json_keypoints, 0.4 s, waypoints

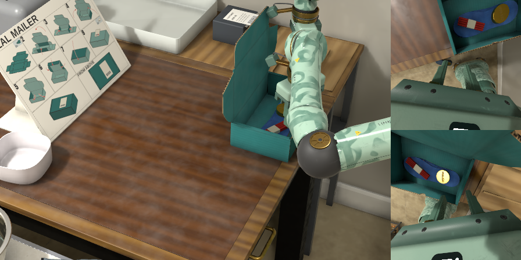R 585 -80 154, 0 7 -100, 54 -84 -6, 47. L 496 160 152, 5 -7 -100, -45 -89 4, 38. Base. Camera 111 1336 1101, 38 -68 -63, -88 -48 -1
{"right": {"points": [584.9, -89.0, 273.7, 567.3, -52.5, 156.0, 603.4, -108.2, 152.1]}, "left": {"points": [489.9, 169.3, 271.2, 482.6, 134.4, 153.0, 508.6, 186.5, 150.4]}, "base": [0.0, 0.0, 0.000]}

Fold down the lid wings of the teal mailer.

{"right": {"points": [592.1, -167.9, 318.2, 564.7, -134.3, 202.2, 617.7, -165.0, 197.0]}, "left": {"points": [558.3, 226.4, 315.1, 535.8, 192.6, 198.5, 581.5, 228.5, 193.8]}, "base": [0.0, 0.1, 0.000]}
